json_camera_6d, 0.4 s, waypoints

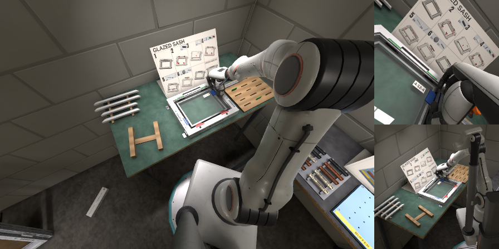R 174 -219 865, 9 43 90, -51 -76 41, 25, tips 24 34 155, 24 99 156, 9 62 106, -14 57 94, -31 56 82. Base. Camera 698, 0 -48 -87
{"arm": {"position": [0.174, -0.219, 0.865], "rotation": [-0.855, 0.496, -0.151, -0.511, -0.756, 0.409], "gripper": 0.025, "thumb": [0.024, 0.034, 0.155], "index": [0.024, 0.099, 0.156], "middle": [0.009, 0.062, 0.106], "ring": [-0.014, 0.057, 0.094], "little": [-0.031, 0.056, 0.082]}, "base": [0.000, 0.000, 0.000]}

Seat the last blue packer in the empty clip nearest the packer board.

{"arm": {"position": [0.176, -0.227, 0.853], "rotation": [-0.857, 0.448, -0.255, -0.515, -0.771, 0.375], "gripper": 0.033, "thumb": [0.021, 0.029, 0.160], "index": [0.022, 0.105, 0.162], "middle": [0.009, 0.061, 0.106], "ring": [-0.014, 0.057, 0.094], "little": [-0.030, 0.056, 0.085]}, "base": [0.000, 0.000, 0.000]}
